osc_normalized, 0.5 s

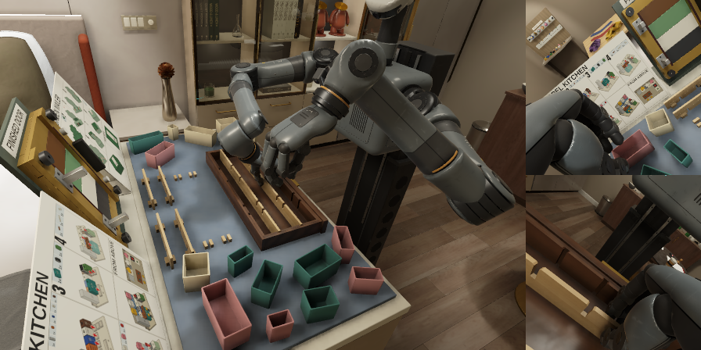R 416 -5 52, -7 -3 -100, -100 -3 7, 4, tips 16 36 123, 24 57 125, 6 56 124, -14 43 56. L 553 303 310, 0 0 -100, -100 0 0, 15, tips 17 -31 123, 25 -63 124, 6 -63 125, -13 -41 66. Base. Camera 826 705 632, -41 -72 -56, -89 45 7

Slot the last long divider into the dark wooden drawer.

[0.003, 0.000, 0.200, -0.002, 0.001, -0.014, 0.76, -0.001, -0.029, 0.002, 0.001, 0.032, 0.002, 0.000, 0.031, 0.003, -0.001, -0.007, 0.019, -0.003, 0.001, -0.001, 0.000, 0.000, 0.000, 0.67, 0.000, 0.000, 0.000, 0.000, 0.000, 0.000, 0.000, 0.000, 0.000, 0.000, 0.000, 0.000, 0.000, 0.000, 0.000]
